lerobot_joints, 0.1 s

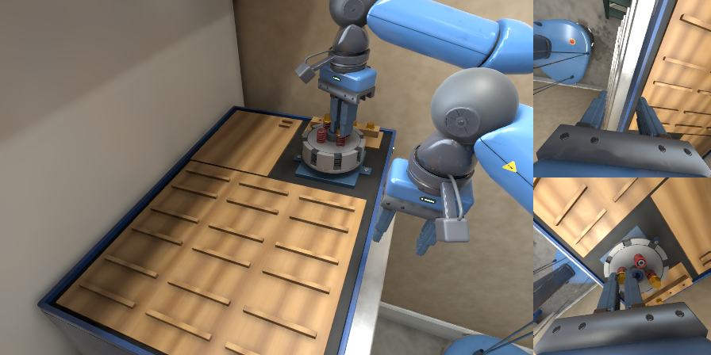R joints -23 39 69 0 -108 132, 607 6 118, 0 0 -100, 95 -32 0, 14. L joints -4 -2 123 0 -113 -71, 426 190 81, 13 -1 -99, 96 25 13, 52. Torso joints 832. Base. Camera 384 557 476, 47 -61 -64, -82 -57 -6
{"right_j1.pos": -22.7, "right_j2.pos": 39.3, "right_j3.pos": 68.6, "right_j4.pos": 0.3, "right_j5.pos": -107.9, "right_j6.pos": 131.6, "right_grip.pos": 15, "left_j1.pos": -4.2, "left_j2.pos": -2.0, "left_j3.pos": 122.6, "left_j4.pos": 0.2, "left_j5.pos": -112.9, "left_j6.pos": -71.2, "left_grip.pos": 55, "t1.pos": 832.4, "forward.pos": 0.0, "left.pos": 0.0, "turn_left.pos": 0.0}

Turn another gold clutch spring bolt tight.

{"right_j1.pos": -22.7, "right_j2.pos": 39.3, "right_j3.pos": 68.6, "right_j4.pos": 0.3, "right_j5.pos": -107.9, "right_j6.pos": 132.0, "right_grip.pos": 26, "left_j1.pos": -4.2, "left_j2.pos": -2.0, "left_j3.pos": 122.6, "left_j4.pos": 0.2, "left_j5.pos": -112.9, "left_j6.pos": -71.2, "left_grip.pos": 55, "t1.pos": 832.5, "forward.pos": 0.1, "left.pos": 0.0, "turn_left.pos": 0.0}
